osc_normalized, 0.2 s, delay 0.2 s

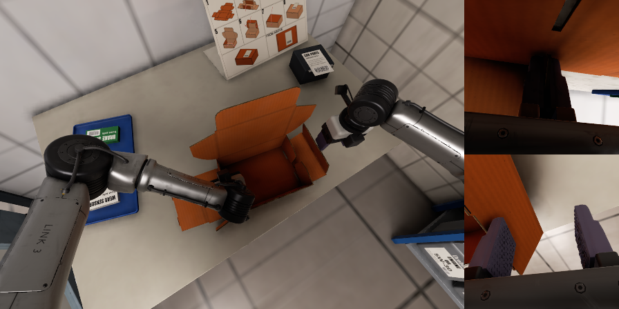R 474 -314 135, 3 5 -100, 13 -99 -5, 60. L 433 2 24, 62 17 -77, -25 97 0, 3. Base. Head -6 66. Camera 220 -6 677, 41 -4 -91, -11 -99 0

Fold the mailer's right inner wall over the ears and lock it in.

[-0.112, 0.122, 0.002, 0.007, 0.007, -0.354, -1.00, 0.000, 0.000, 0.000, 0.000, 0.000, 0.000, 1.00, 0.000, 0.000, 0.000, 0.000, 0.000]
